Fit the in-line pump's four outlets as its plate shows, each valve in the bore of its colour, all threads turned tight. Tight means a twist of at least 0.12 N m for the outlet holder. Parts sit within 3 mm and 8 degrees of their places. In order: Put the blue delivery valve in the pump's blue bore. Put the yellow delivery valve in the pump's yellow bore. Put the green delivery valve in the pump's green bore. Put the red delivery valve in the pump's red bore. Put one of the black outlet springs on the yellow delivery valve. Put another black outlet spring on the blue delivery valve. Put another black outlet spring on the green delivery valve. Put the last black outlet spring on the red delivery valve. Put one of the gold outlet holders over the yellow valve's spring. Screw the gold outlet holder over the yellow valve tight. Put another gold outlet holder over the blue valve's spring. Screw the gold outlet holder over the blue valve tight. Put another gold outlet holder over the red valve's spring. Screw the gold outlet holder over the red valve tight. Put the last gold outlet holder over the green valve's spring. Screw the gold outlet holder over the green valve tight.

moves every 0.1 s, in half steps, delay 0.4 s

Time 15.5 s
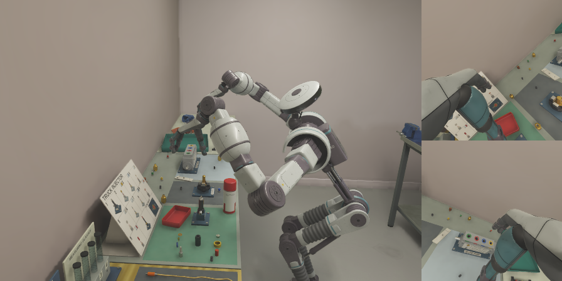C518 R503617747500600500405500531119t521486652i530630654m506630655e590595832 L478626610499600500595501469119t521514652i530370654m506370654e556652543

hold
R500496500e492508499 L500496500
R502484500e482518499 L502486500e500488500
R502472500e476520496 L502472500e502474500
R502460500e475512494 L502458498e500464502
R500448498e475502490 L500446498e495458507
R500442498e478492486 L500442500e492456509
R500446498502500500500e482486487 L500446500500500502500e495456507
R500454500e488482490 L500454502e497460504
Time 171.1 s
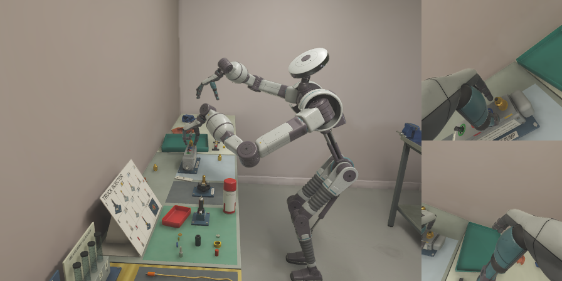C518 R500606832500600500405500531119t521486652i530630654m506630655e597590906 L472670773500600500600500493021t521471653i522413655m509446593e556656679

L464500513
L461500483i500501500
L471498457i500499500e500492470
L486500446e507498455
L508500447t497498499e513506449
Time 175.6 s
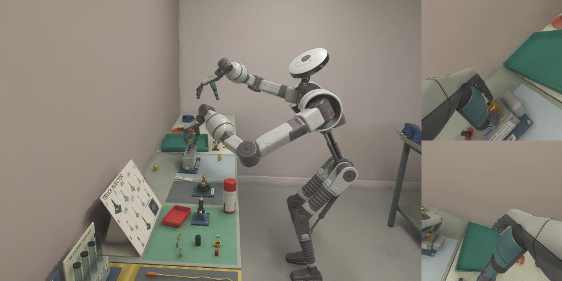C518 R500606832500600500405500531119t521486652i530630654m506630655e597590906 L472670779500600500595500470021t521471653i523413654m509446593e556656680

Lt500495500i500503500
Li500503500
Lt500496500i500504500
Lt500496500
Lt500496500i501504500
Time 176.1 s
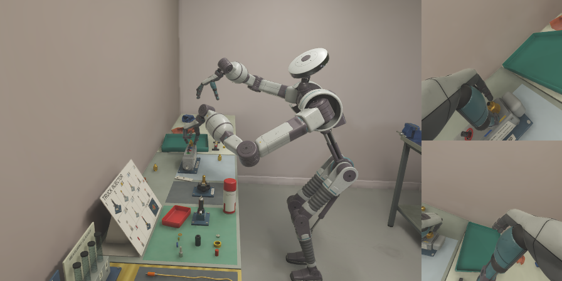C518 R500605832500600500405500531119t521486652i530630654m506630655e597590906 L472670779500600500595500469020t521470653i523414654m509446593e556655679

Lt500496500i501504500
Lt500501500i500504500
Li500501501
Lt501486496i501511497m500500498
Lt503472491i504524491m500501496
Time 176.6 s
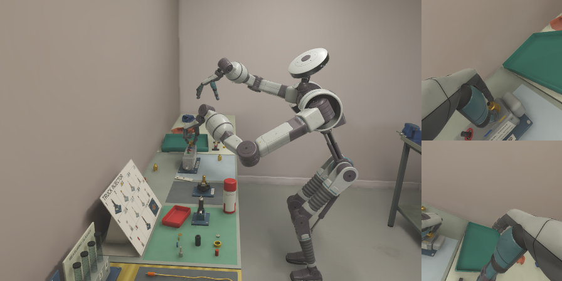C518 R500605832500600500405500531119t521486652i530630654m506630655e597590906 L472670779500600500595500469011t522464653i523419655m509446593e556655679

Lt504463486i506533485
L500498500500506500500m500500496
L500498500500516500500t505464485i506533485m500500496
L499498502501522498500m500500496
L498498499501524498500t508464485m500500496
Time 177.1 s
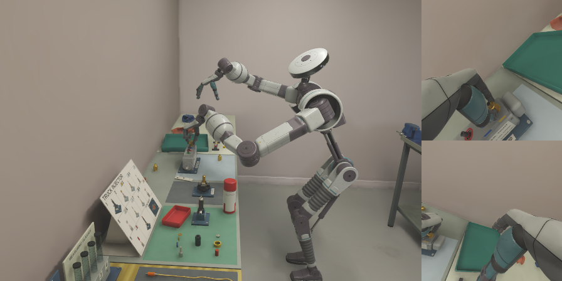C518 R500606832500600500405500531119t521486652i530630654m506630655e597590906 L472670779500600500595500469006t521461653i524423654m509446590e556655679

L498498499500526500500
L498498499500526500500m500500496
L498498499500524500500
L500498500500524500500
L500498500502526501500i506532486m500499498
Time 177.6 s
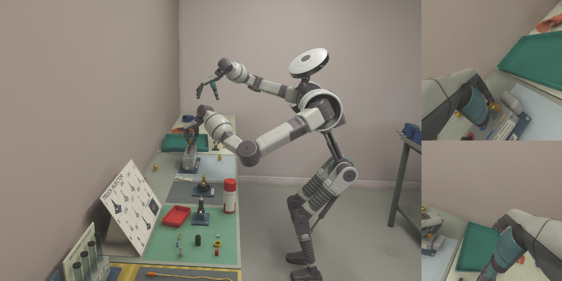C518 R500605832500600500405500531119t521486652i530630654m506630655e597590906 L472670779500600500589500455005t520460653i524424654m509446584e556654678

L500500500502526501500
L500500500501524498500
L499498502501524498500m500499499
L499500502500526500500
L499500502500526500500
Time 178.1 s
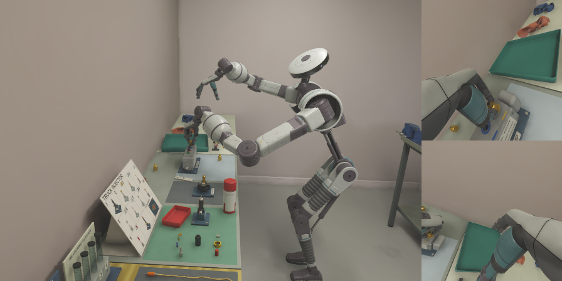C518 R500605832500600500405500531119t521486652i530630654m506630655e597590906 L472670779500600500577500437006t521460653i524423654m509446580e556653675

L501500503500526500500
L501500503501526498500
L501500503501526498500
L501500503500524500500
L501500503502524501500
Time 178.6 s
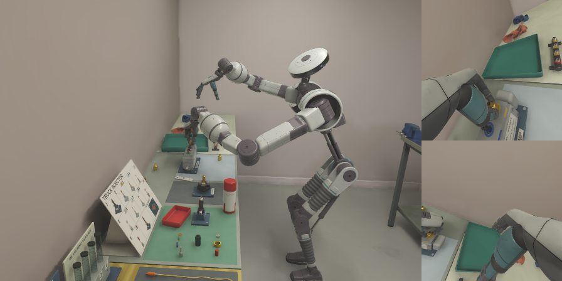C518 R500605832500600500405500531119t521486652i530630654m506630655e597590906 L472670779500600499562500422007t522461653i524423654m509445579e555652675

L501500503502526501500
L501500503501524498500
L503500503501516498500
L503500503500512500500
L503500503500510500500t500464485
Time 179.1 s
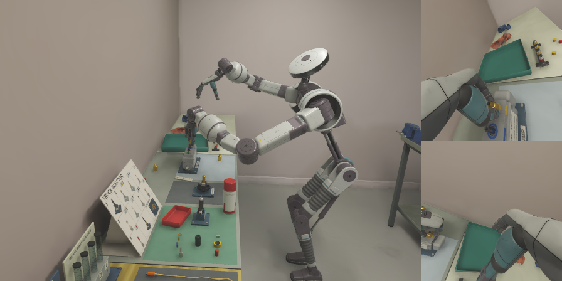C518 R500605832500600500405500531119t521486652i530630654m506630655e597590906 L472670779500600500544500410007t524461653i524423654m509445579e554650676

L503500503500510500500
L503500503501510498500e495492502
L503500503501510498500
L503500503500510500500
L503498503500510500500
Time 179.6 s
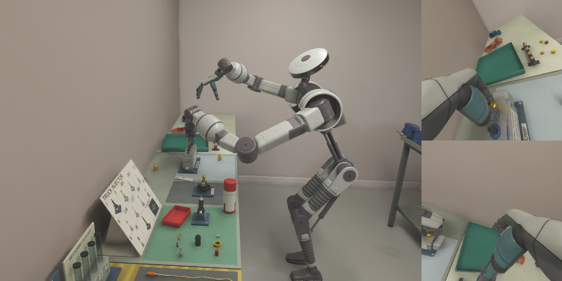C518 R500605832500600500405500531119t521486652i530630654m506630655e597590906 L471670779500600500533500406007t525461653i524423654m509445579e553649678

L503500503500510500500
L503500503501510498500t498464485i506534485
L503500503501510498500
L503500503500510500500
L505500504500510500500
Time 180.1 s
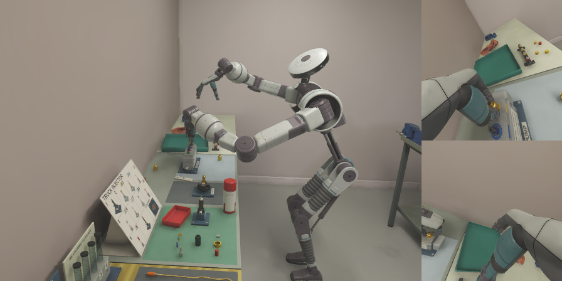C518 R500605832500600500405500531119t521486652i530630654m506630655e597591906 L471670779500600500526500403007t526461653i524423654m509445579e552648678

L505500504498510499500
L505500504498510499500
L505500502500510500500
L505500502501510498500
L502500501500500500500
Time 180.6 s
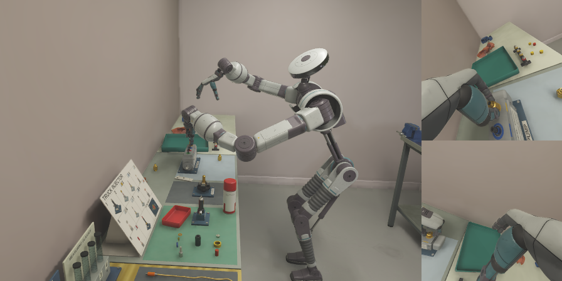C518 R500606832500600500405500531119t521486652i530630654m506630655e597591906 L471670779500600500520500402007t526461653i525423655m509445579e552647679

hold
hold
Lt497464485
hold
hold
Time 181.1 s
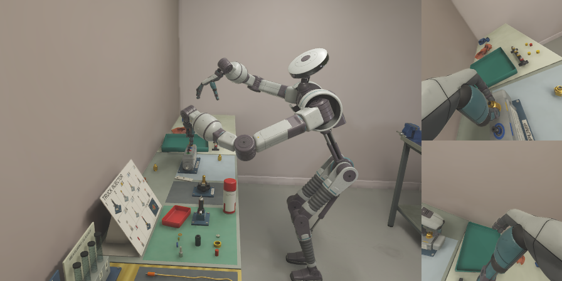C518 R500606832500600500405500531119t521486652i530630654m506630655e597591906 L471670779499600500517500401007t526461653i525423655m509445579e551647680

Lt498469488i504529488
Lt498487496i501513496
Lt500501500i499500500
hold
L502500501i499499500
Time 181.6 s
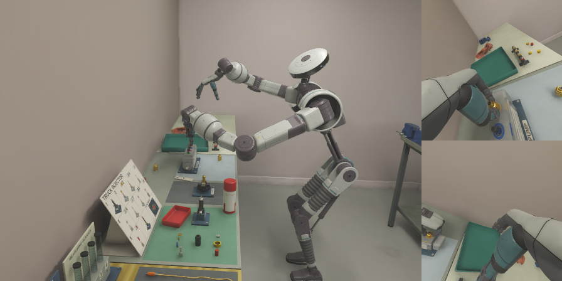C518 R500605832500600500405500531119t521486652i530630654m506630655e597591906 L471670779499600500517500401007t525461653i526423655m509445579e551647680

L500500500t500500499
Lt501501499i499498499
Lt499506500i498494500m500501503
Lt498510500i497490500m500500507
Lt497507500i498493500m500500507
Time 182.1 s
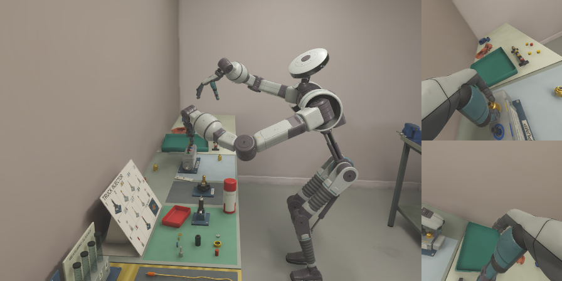C518 R500605832500600500405500531119t521486652i530630654m506630655e597591906 L472670779499600500516500401011t525464653i526421655m509445579e551647680

Li499497500m500500508
Lt498500500m500500507
Lm500500505
L500482500m500500503
L501460498
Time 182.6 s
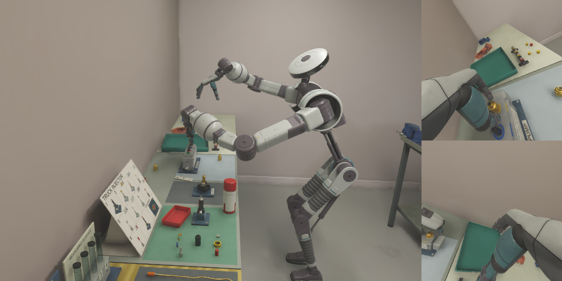C518 R500605832500600500405500531119t521486652i530630654m506630655e597591906 L472670779499600500516500401024t523472653i523412655m509445586e551647680

L501442483500498500500
L504440460
L508454427500496500500
L512478403502494501500
L513502386
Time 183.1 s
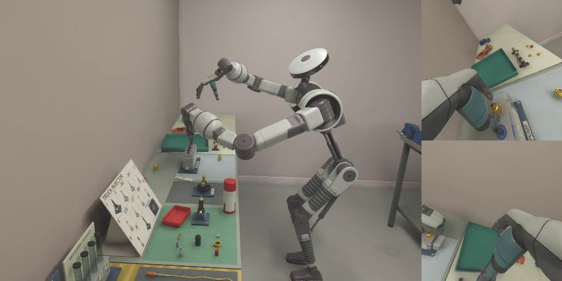C518 R500605832500600500405500531119t521486652i530630654m506630655e597591906 L472665779499600500516500401024t522472653i523412655m509445592e551645680

L514508384501496498500e539510410
L515512386501494498500e540506413
L515512386501494498500
L515514386501494498500
L513512386
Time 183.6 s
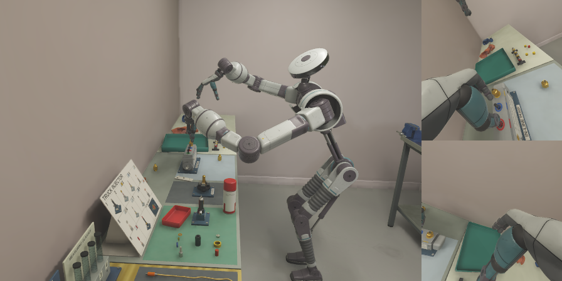C518 R500605832500600500405500531119t521486652i530630654m506630655e597591906 L474658757498600501520501402024t522472653i523412655m509445593e555644666

L513514386501496498500
L513512386501494498500
L513514386500494500500
L513512386500494500500e551492433
L515512386e552488435
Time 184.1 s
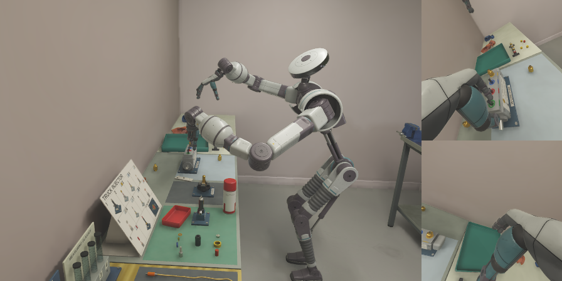C518 R500605832500600500405500531119t521486652i530630654m506630655e597591906 L478661728499600502525502403024t522472653i523412655m509445593e566646644

L515512386501496498500e552488440
L515512386501494498500
L513514386501494498500
L513512386500494500500
L513514386500494500500
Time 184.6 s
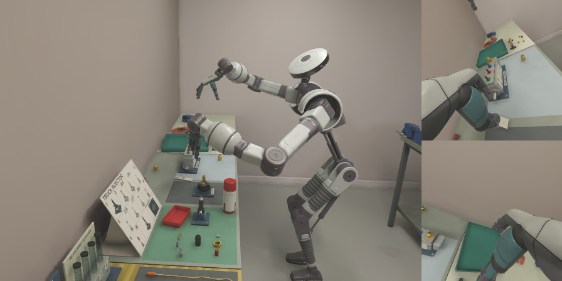C518 R500605832500600500405500531119t521486652i530630654m506630655e597591906 L481664699498600502529503404024t522472653i523412655m509445593e579646627

L515512386500494500500
L515512386e544480460
L513512386500496500500e542478464
L513514386500494500500e539480467
L514520388500494500500e536484472
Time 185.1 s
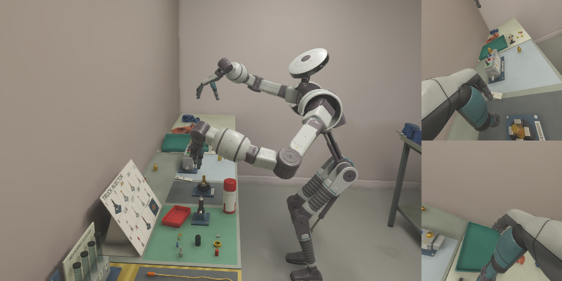C518 R500605832500600500405500531119t521486652i530630654m506630655e597591906 L485667670498600503534504406024t522472653i523412655m509445593e593643614

L515530391501494498500
L512538403500494500500
L511548420500494500500
L507548449500494500500
L503544473
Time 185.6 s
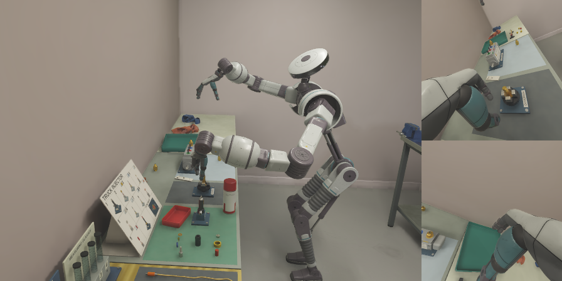C518 R500606832500600500405500531119t521486652i530630654m506630655e597591906 L488671641498600504538505408024t522472653i523412655m509445593e603639605

L500530489498496499500
L499512497
hold
hold
hold
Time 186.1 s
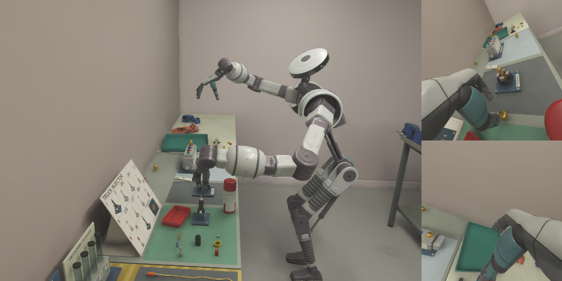C518 R500605832500600500405500531119t521486652i530630654m506630655e597591906 L490682626498600505542505409024t522472653i523412655m509445593e609640603

L502512501t500498500i500504500
L504524502t500497500i500504499
L504532502t501486498i502515497m500500498
L502530501t500499500i500501500m499500500
L500528500t500496499i500503499
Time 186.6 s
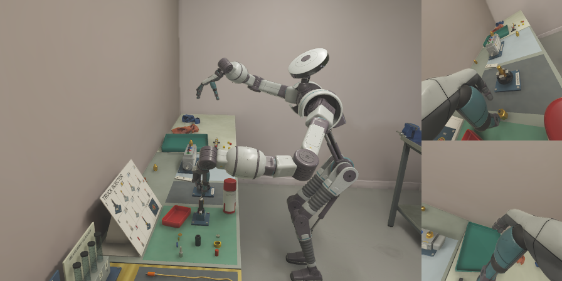C518 R500605832500600500405500531119t521486652i530630654m506630655e597591906 L490683626498600504543505410023t522472653i523412655m509445593e609640603

L500524500t499504501i499494501
L501518498m500500501
L501514498
L500508500
hold
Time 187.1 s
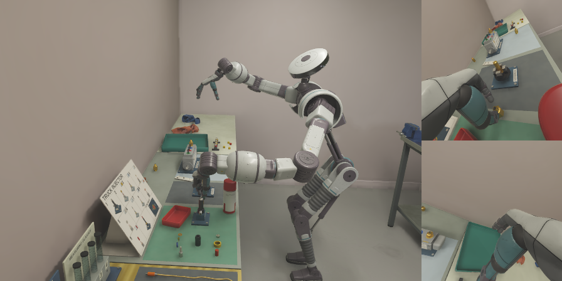C518 R500605832500600500405500531119t521486652i530630654m506630655e597591906 L491690626498600504543505410012t522465652i523420654m508445592e610643603

hold
Lt500498500
Lt500495500i500503500
Lt500495500
Lt500495500i500503500
Lt500496500i500503500
Lt499496500i500503500
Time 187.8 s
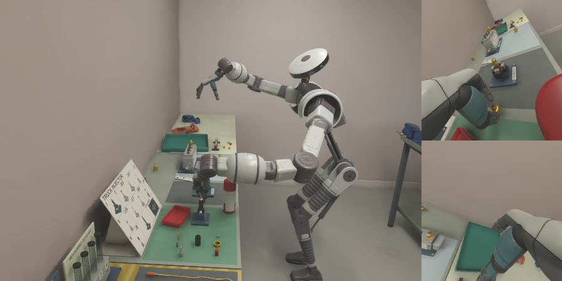C518 R500605832500600500405500531119t521486652i530630654m506630655e597591906 L491693626498600504543505410016t522467653i523416654m508445593e610644604

Lt499496500i500504500
Lt500496500
Lt500496500i500504500
Lt500496500i500504500
Lt500498500i500504500
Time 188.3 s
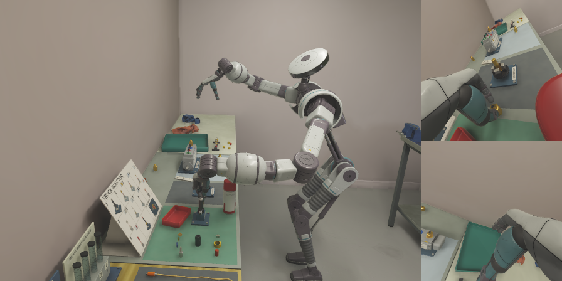C518 R500605832500600500405500531119t521486652i530630654m506630655e597591906 L491693626498600504543505410007t522460653i523421655m508445593e610644604

Lt500497499i500502499m500500499
Lt501491497i501508497m500500497
Lt502485494i502514495m500501496
Lt502484494i502515495m500500496
Lt502485495m500500496
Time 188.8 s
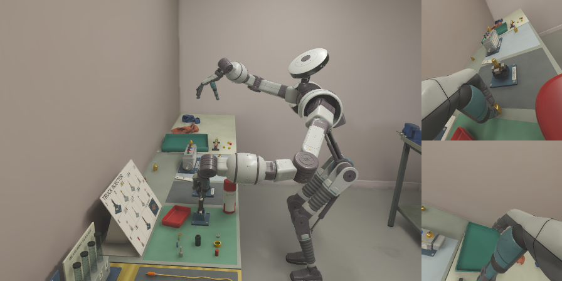C518 R500605832500600500405500531119t521486652i530630654m506630655e597591906 L491693626498600504543505410000t521456654i524425655m508445593e610644604

Lm500500496
Lm500500496
Lm500500496
hold
L499488502500498500500m500500496
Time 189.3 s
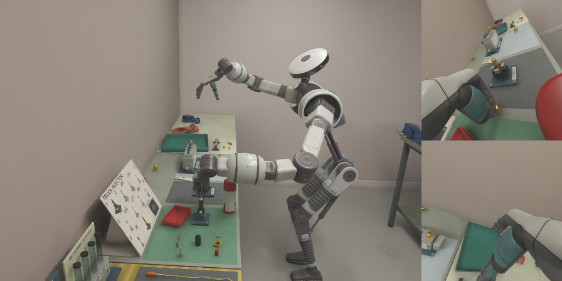C518 R500605832500600500405500531119t521486652i530630654m506630655e597591906 L491693626498600504543505410000t520454652i524426654m508445588e610644604

L498468505500492500500e512480488
L493446521500484500500t504486495m500499497
L485434544500478500500
L478436571500476500500
L470444589499476502500
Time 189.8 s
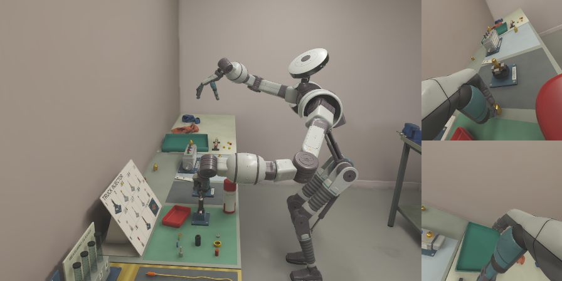C518 R500605832500600500405500531119t521486652i530630654m506630655e597591906 L491693626498600504543505410000t520454652i524426654m508445583e610644604

L465454600501476503500
L463464604502476501500
L463466606502474501500
L462470608499474502500
L464468608499476502500
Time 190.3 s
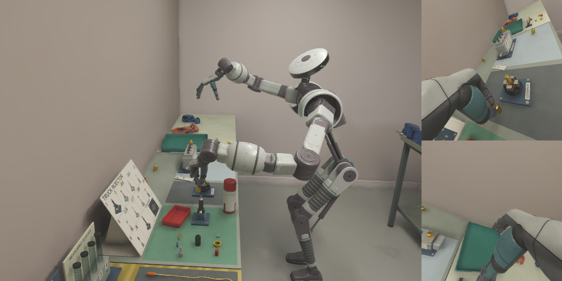C518 R500605832500600500405500531119t521486652i530630654m506630655e597591906 L487679637498600504557504418000t521454652i524426654m508444579e610639602

L464470608499476502500e449508537
L468470608502476501500
L472470610502474501500
L478470610499474502500
L482468612499476502500
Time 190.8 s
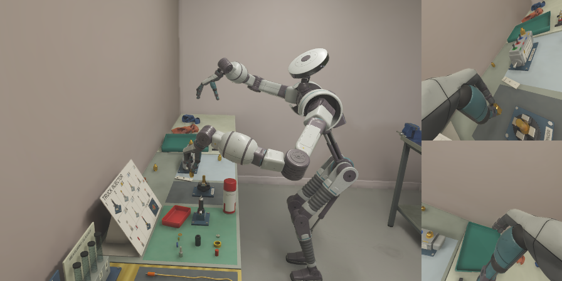C518 R500605832500600501405500531119t521486652i530630654m506630655e597591906 L477669666497600503575504434000t521454652i524426654m508444579e599643609

L485470614499476502500
L490470613499476502500
L496470614499474502500
L503468613500476500500e443502567
L507468614500476500500e443498571
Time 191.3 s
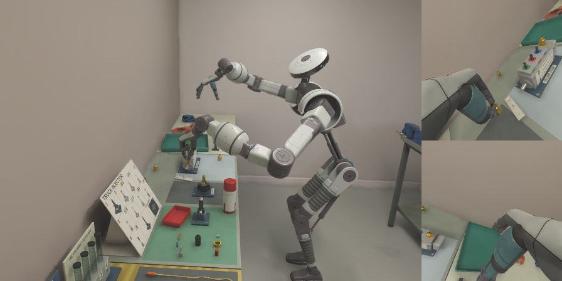C518 R500605832500600501405500531119t521486652i530630654m506630655e597590906 L470662694496600502588505452000t521454652i524426654m508444579e585645621

L508468612499476502500e442498577
L509470613499474502500e443498586
L511472614500474500500e445496592
L511474616500476500500e446492599
L511482616498476499500e449492602
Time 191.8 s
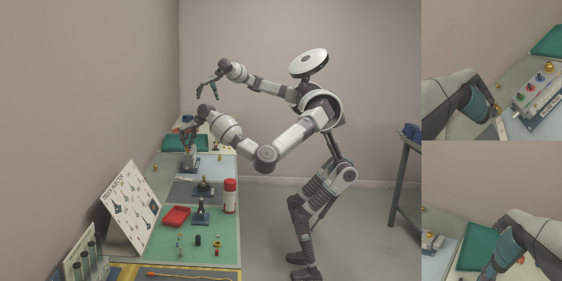C518 R500606832500600501405500531119t521486652i530630654m506630655e597591906 L469654722495600502596505473000t521454652i524426654m508444579e570647638

L507498608497476501500t504486496
L508516593499476502500
L506532566499476502500
L505540535500474500500
L502534512500480500500
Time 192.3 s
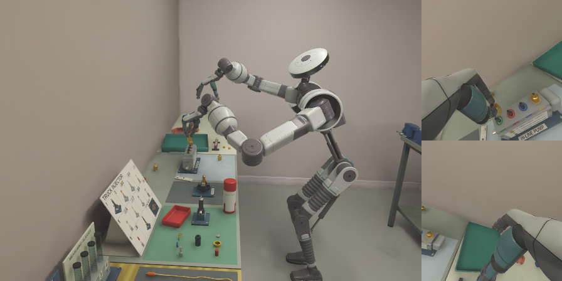C518 R500606832500600501405500531119t521486652i530630654m506630655e597591906 L472648751495600501600505494000t521454652i524426654m508444579e557646662

L500518500
L500504500499498502500
hold
hold
L500500500
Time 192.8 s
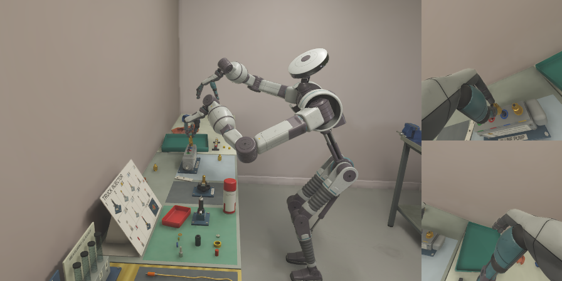C518 R500606832500600500405500531119t521486652i530630654m506630655e597591906 L473655766495600500599505516000t521454653i524426654m508444579e553649678

L498502499
L496504498
L496504500
L497504503
L499504502
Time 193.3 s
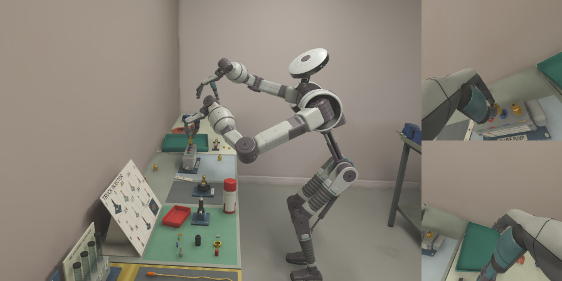C518 R500605832500600500405500531119t521486652i530630654m506630655e597591906 L473655766494600499598506516000t521454653i524426654m508444579e553650678

L500506500
L500506500
L500508500
L500508500
L500510500
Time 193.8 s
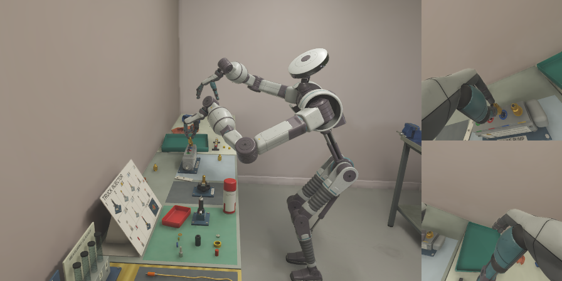C518 R500606832500600500405500531119t521486652i530630654m506630655e597591906 L472657766494600499598506516000t521454653i524426654m508444579e553650678

L500510500
L500510500e502498496
L500508500
L500508500
L503512499
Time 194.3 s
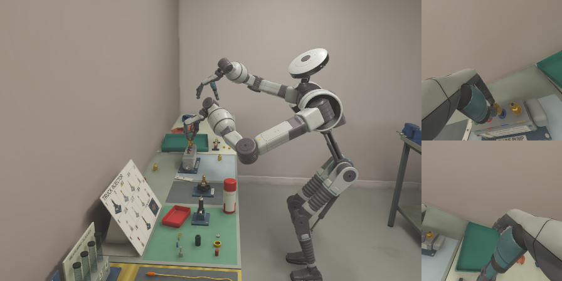C518 R500605832500600500405500531119t521486652i530630654m506630655e597591906 L472659766494600499598506516000t521454653i524426654m508444579e554651678

L500510500
L500510500
L500510500t505485495
L501510498
L500508500
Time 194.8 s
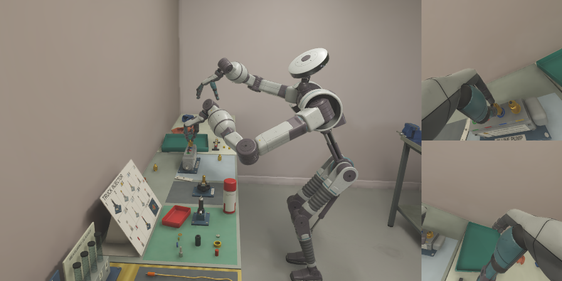C518 R500606832500600500405500531119t521486652i530630654m506630655e597590906 L472662766494600499598506516000t521454653i524426654m508444579e554652677

L500506500
hold
hold
L499502502499514497500
L499502502500528496500
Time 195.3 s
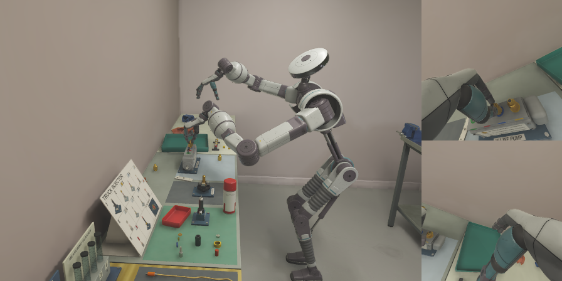C518 R500605832500600500405500531119t521486652i530630654m506630655e597590906 L472664766494600499598506516000t522454653i524426654m508444579e555653677

L500502500500534496500
L500502500502534496500
L499502502502534496500
L499502502501534494500e502490475
L499502502501536494500
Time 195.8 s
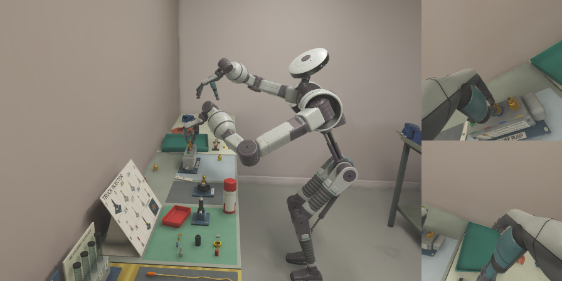C518 R500605832500600500405500531119t521486652i530630654m506630655e597590906 L472664766496600499600505507000t522454653i524426654m508444579e555653675

L499502502500534496500t502486495
L499502502501522498500
hold
hold
L499500502500500500500
